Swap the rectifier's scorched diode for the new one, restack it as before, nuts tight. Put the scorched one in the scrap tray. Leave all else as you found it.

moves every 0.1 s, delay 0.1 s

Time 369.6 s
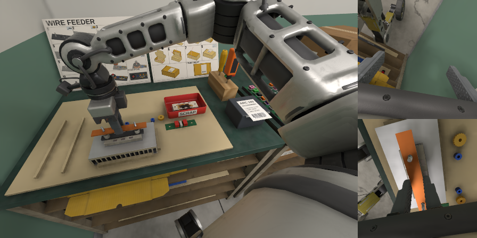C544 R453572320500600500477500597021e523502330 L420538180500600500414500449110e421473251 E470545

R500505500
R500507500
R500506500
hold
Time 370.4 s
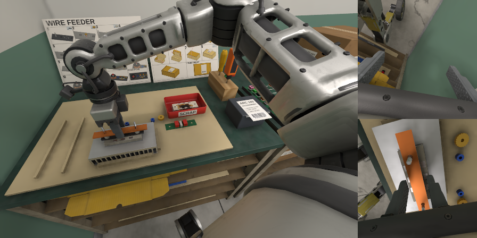C544 R453575320500600500477500597033e523504330 L420538180500600500414500449110e421473251 E470545

R500499500
R500493500e501493498
R500485500
R501474501
R502468504500500500495
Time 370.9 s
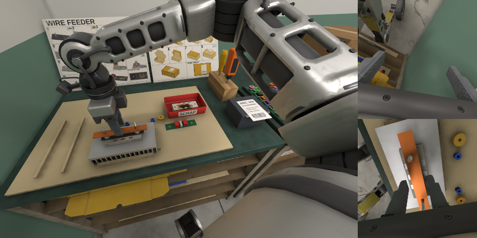C544 R454569320500600500478500597033e524500329 L420538180500600500414500449110e421473252 E470545

R507473513
R514484522
R521494535
R526499544
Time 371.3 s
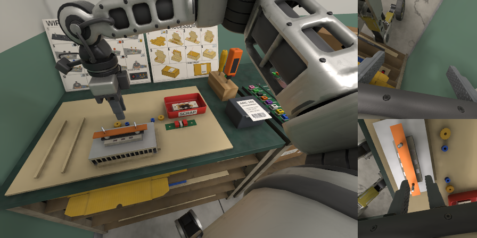C544 R459561329500600500477500597028e531498330 L420538180500600500414500449110e421473252 E470545

R528506546
R526514543
R520528534
R513541523e506518506
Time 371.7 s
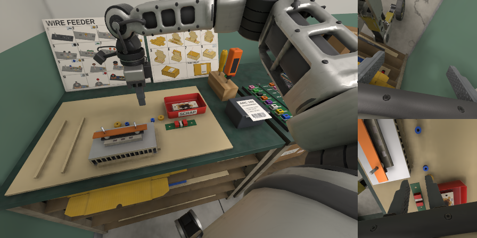C544 R469565345500600500478500597028e539502333 L420538180500600500414500449110e421473251 E470545

R507546511e501518505
R502544504e497518504
R500534500
R499521500
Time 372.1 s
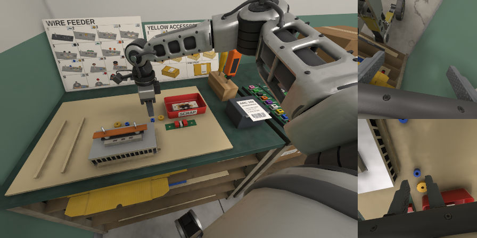C544 R471585350500600500478500597028e539511335 L420538180500600500414500449110e421473251 E470545

R500509499
R500503500
hold
hold
